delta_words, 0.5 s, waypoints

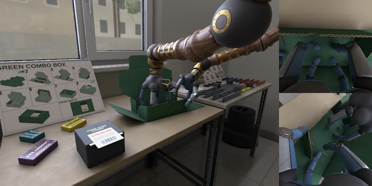R 197 257 812, -66 66 -38, -51 -2 86, 166, tips 0 -87 178, 1 0 173, 0 99 180, -39 4 180. L 76 286 747, 0 100 0, -24 0 -97, 55, tips 0 38 179, 37 0 179, 3 -37 179, -38 0 179. Base. Camera 1067, 0 26 97, 100 1 0

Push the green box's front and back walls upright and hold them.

R left 1 down 6 near 11 tipnear 1 cw 1 tipleft 1 close 20t500510500i500500500m504497501r500490497 L right 2 down 17 near 6 tipaway 0 open 9t500505502i508499504m497495502r501500500 B500500500
